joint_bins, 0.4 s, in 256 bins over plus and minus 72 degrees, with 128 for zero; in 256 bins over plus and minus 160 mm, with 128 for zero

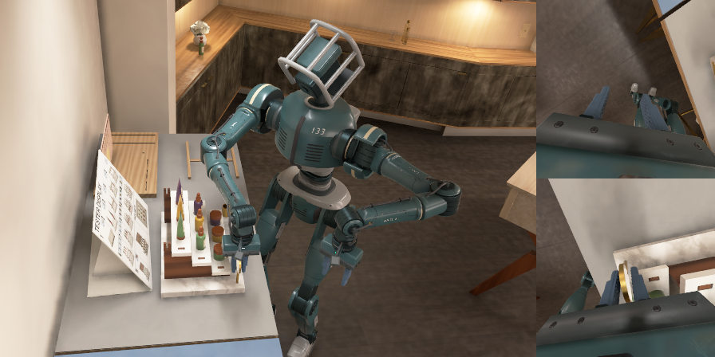R joints 83 -4 -94 57 86 -83 16, 516 67 68, 1 0 -100, 71 -70 1, 20. L joints 110 69 -113 109 95 -84 38, 419 342 149, 0 0 -100, 0 -100 0, 54. Torso joints 436. Base. Camera 1413 685 1188, -70 -43 -58, -58 81 10

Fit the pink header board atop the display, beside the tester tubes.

134 129 133 131 131 121 129 46 128 128 128 128 128 128 128 125 128 128 128 128
